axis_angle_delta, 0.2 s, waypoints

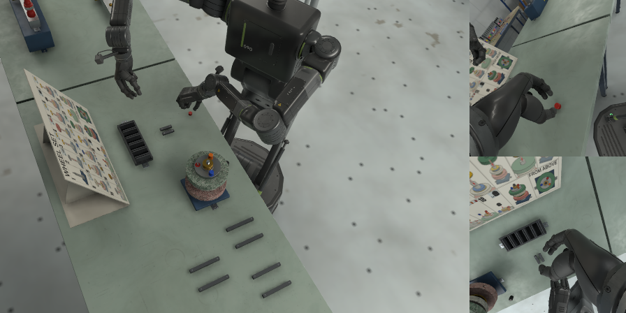R 392 -318 1045, 8 76 -65, 0 -65 -76, 30, tips 15 24 125, 24 69 125, 6 70 125, -10 40 66, -21 39 59. L 218 -188 899, 0 -1 -100, -26 97 0, 27, tips 15 -26 125, 23 -68 125, 6 -67 125, -10 -40 67, -21 -39 60. Base. Camera 1213 455 2294, -53 -21 -82, -52 85 11

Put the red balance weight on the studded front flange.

right position: 0.0 0.0 0.0; rotation: -0.81 -0.57 0.13 0.1; thumb: 0.0 -0.1 0.0; index: 0.0 0.0 0.0; middle: 0.0 0.0 0.1; ring: 0.0 0.0 0.0; little: 0.0 0.0 0.0
left position: 0.1 0.2 -0.1; gripper: 2.6; thumb: 0.0 0.0 0.0; index: 0.0 0.0 0.0; middle: 0.0 0.0 0.0; ring: 0.0 0.0 0.0; little: 0.0 0.0 0.0
base: 0.0 0.0 0.0
